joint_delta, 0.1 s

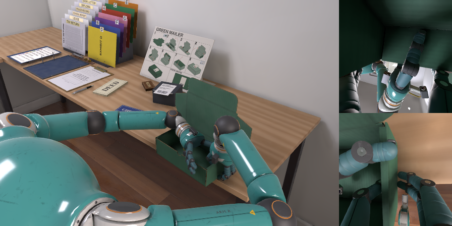R joints 94 58 -51 100 -105 86 -28, 588 -130 783, 22 17 -96, -3 -98 -18, 11, tips 0 -17 145, 12 13 146, -12 10 147. L joints 91 35 -53 69 -40 58 13, 555 -118 846, -23 -95 -18, 97 -22 -8, 126, tips 0 86 140, 12 -80 144, -12 -80 144. Torso joints 324. Base. Camera -106 -547 1487, 63 59 -51, 68 -73 0

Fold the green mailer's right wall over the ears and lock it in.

R500501500501500500501489t500513495i500491496m500493496 L528518487512509511572497t500486505i500513503m500513503 B500500500
